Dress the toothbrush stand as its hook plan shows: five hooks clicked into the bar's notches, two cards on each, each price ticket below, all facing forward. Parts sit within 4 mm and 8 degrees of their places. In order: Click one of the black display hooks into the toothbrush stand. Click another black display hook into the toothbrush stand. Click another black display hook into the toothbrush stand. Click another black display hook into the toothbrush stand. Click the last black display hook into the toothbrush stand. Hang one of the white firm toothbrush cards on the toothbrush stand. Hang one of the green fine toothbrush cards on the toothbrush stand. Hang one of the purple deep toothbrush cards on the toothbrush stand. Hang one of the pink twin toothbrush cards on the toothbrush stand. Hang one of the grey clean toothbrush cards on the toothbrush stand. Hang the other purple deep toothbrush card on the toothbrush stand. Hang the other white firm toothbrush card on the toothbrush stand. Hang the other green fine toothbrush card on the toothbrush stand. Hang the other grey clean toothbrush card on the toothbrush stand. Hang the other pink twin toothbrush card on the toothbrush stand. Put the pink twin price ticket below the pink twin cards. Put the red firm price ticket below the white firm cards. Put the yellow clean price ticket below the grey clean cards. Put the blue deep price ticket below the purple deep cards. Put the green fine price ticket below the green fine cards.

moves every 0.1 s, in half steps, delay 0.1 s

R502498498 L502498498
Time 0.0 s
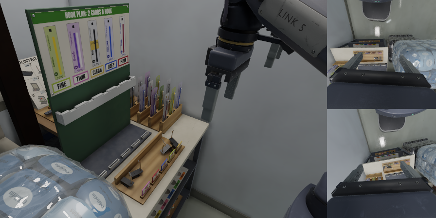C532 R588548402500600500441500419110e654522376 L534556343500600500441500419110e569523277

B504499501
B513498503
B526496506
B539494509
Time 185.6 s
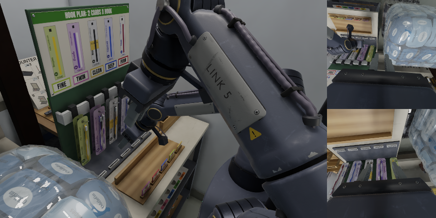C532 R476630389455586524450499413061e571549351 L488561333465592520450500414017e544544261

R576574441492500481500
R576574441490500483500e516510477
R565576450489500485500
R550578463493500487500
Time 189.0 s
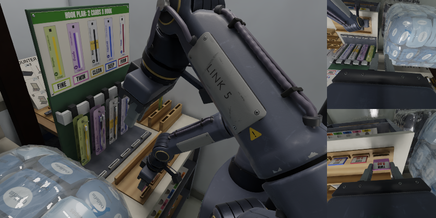C532 R492662374473595515450500413049e565556347 L488561333465592520450500414017e544544261

R420482573e435514546
R416494578e427522551
R416494578e428526553
R416492576e432530556
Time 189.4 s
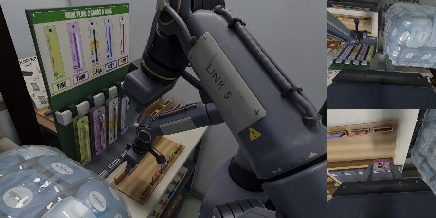C532 R477656387474595515450500413049e555557356 L488562333465592520450500414017e544544261

R421504571e434538554
R434524560
R452536541
R472538521
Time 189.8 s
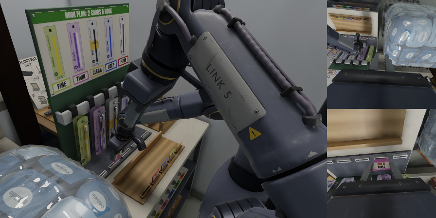C532 R461658402474595515450500413049e540565367 L488561333465592520450500414017e544544261

R489528507
R500514502
R502502500
hold
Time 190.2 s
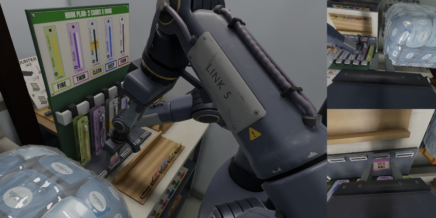C532 R457664405474595515450500413049e536570370 L488561333465592520450500414017e544544261

hold
hold
R502506502500500502500
R500516502
R502524500
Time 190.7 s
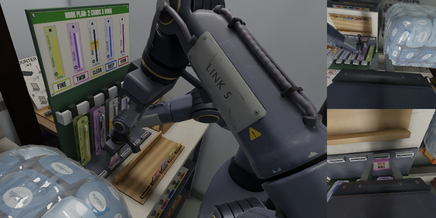C532 R457665405473595515450500413049e536570370 L488561333465592520450500414017e544544261

R500524500
R502524500
R502518500
R502510500502500502500
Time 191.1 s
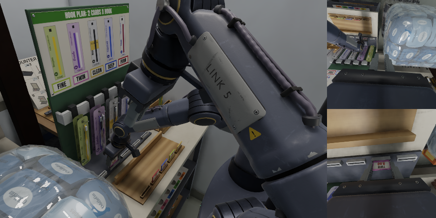C532 R456670405473595515450500413049e534573370 L488561333465592520450500414017e544544261

hold
R502500500500500500500
hold
hold
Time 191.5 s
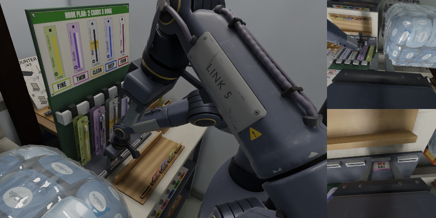C532 R456671405472595516450500413049e534573370 L488561333465592520450500414017e544544261

R502500500500500500515
R502500500500500500512
hold
hold
R504496500
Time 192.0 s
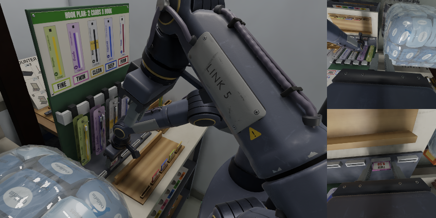C532 R456671405473595515450500413061e534574370 L488562333465592520450500414017e544544261

R506482499
R511466495
R521446490
R536434485e541454476
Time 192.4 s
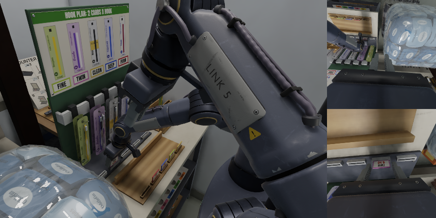C532 R457668404473595515450500413061e535571369 L488561333465592520450500414017e544544261

R560444478
R583466470
R596484465
R602490464
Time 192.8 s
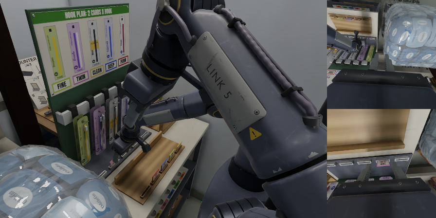C532 R468658400472595515450500413061e546560364 L488561333465592520450500414017e544544261

R600492466
R600492466e571464469
R602492466
R600494466
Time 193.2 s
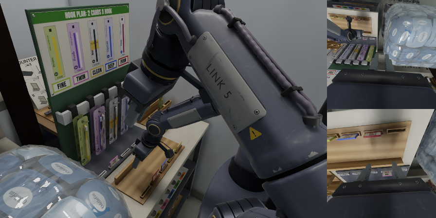C532 R489656392472595515450499413061e561550359 L488562333465592520450500414017e544544261

R579512476500502498500
R554530485
R525538494
R506532501
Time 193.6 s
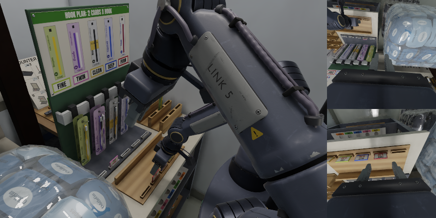C532 R505658387473595516450500414061e571546355 L488561333465592520450500414017e544544261

R498518504
R498506504
hold
hold
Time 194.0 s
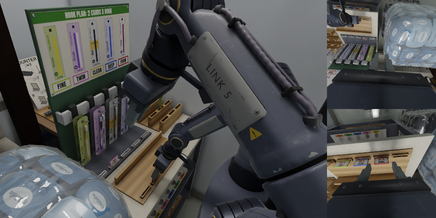C532 R506663387473595516450500414061e568548356 L488561333465592520450500414017e544544261

hold
R500508502
R496520504
R493532507
R491534507498498500500
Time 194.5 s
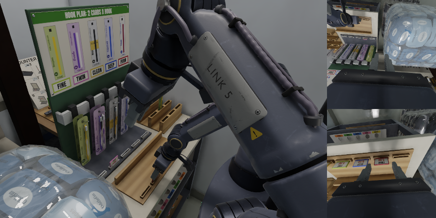C532 R505665387473595516450500414061e566549357 L488561333465592520450500414017e544544261

R491532507
R493524505
R498514504
hold
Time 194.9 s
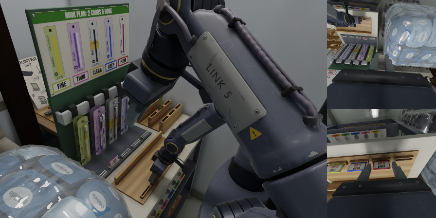C532 R503671389474595515450500413061e558551360 L488561333465592520450500414017e544544261

R502498500500500500500
hold
R502498500500500500481
hold
